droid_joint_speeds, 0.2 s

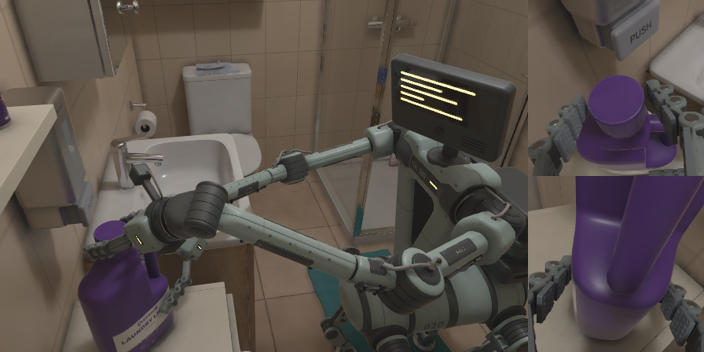R joints 77 -1 -59 53 -119 44 -2, 813 188 81, 60 64 -47, 73 -68 0, 89. L joints 103 32 -69 44 -78 65 -26, 841 220 278, 67 -52 -53, -61 -79 0, 70. Torso joints 222. Camera 674 787 748, -14 -82 -55, -99 17 0

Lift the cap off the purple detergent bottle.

[0.00, 0.00, 0.00, 0.00, 0.00, 0.00, 0.00, 0.32, 0.01, -0.09, 0.08, -0.26, 0.14, 0.15, -0.37, 0.60, 0.000]
